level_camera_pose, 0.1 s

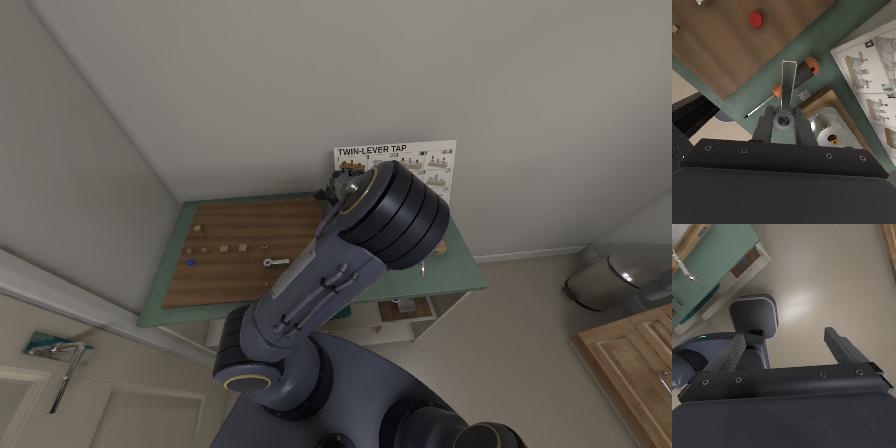R 470 297 100, 0 100 0, 90 0 -43, 110. L 26 602 417, 0 100 0, 62 0 79, 26. Base. Head 25 52. Camera 1583, 0 78 62, 100 0 0
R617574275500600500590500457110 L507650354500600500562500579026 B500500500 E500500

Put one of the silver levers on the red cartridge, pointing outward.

L514649357500600500539500592000
